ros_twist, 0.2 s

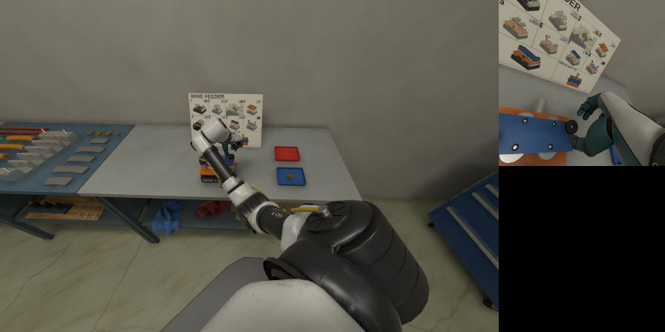R 541 -390 143, 0 0 -100, 38 -92 0, 38, tips 15 21 125, 24 74 125, 6 73 125, -10 40 66, -21 39 60. Base. Head -43 47. Camera 52 -58 675, 50 -46 -73, -68 -74 0

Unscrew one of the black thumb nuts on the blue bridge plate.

twist: {linear: {x: 0.002, y: -0.006, z: -0.001}, angular: {x: 0.02, y: -0.01, z: -0.41}}
gripper: {position: 0.038}
thumb: {thumb_x: 0.000, thumb_y: 0.000, thumb_z: 0.000}
index: {index_x: 0.000, index_y: 0.000, index_z: 0.000}
middle: {middle_x: 0.000, middle_y: 0.000, middle_z: 0.000}
ring: {ring_x: 0.000, ring_y: 0.000, ring_z: 0.000}
little: {little_x: 0.000, little_y: 0.000, little_z: 0.000}
cmd_vel: {linear: {x: 0.000, y: 0.000}, angular: {z: 0.00}}
head: {pan: 0.00, tilt: 0.00}
